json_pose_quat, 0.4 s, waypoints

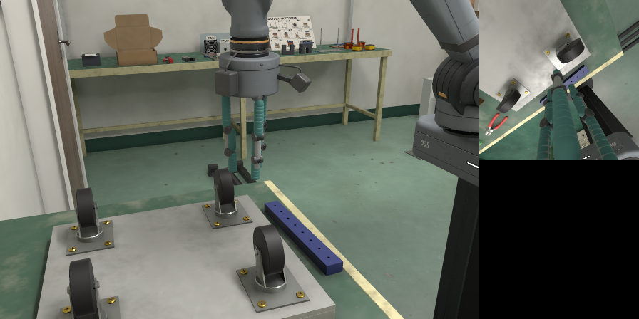R 540 -25 933, 0 -5 -100, 10 -99 5, 43. Base. Camera 754 651 1215, -26 -90 -36, -96 29 -2
{"arm": {"position": [0.540, -0.025, 0.933], "rotation": [0.023, 0.998, 0.050, 0.001], "gripper": 0.043}, "base": [0.000, 0.000, 0.000]}

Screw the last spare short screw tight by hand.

{"arm": {"position": [0.540, -0.021, 0.979], "rotation": [0.002, 0.999, 0.050, -0.001], "gripper": 0.070}}
